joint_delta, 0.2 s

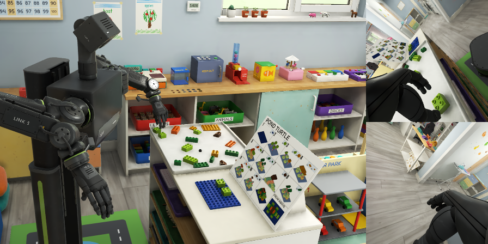R joints 55 139 -60 144 83 -44 46, 276 -441 273, 0 0 -100, 92 -39 0, 81, tips 13 -10 103, 18 89 104, 3 90 105, -11 90 102, -24 88 86. L joints 91 132 -116 100 128 -58 -104, 164 546 73, 10 7 -99, -66 75 -1, 40, tips 13 -13 105, 20 -66 105, 5 -66 105, -9 -34 55, -18 -33 50. Torso joints 687. Base. Camera 675 -1260 910, -19 90 -40, 97 23 5

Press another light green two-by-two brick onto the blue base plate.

R500500500500499500501500t500500500 L523488504393520440441500t500501500i500500500m500500500r500500500l500500500 B500500500
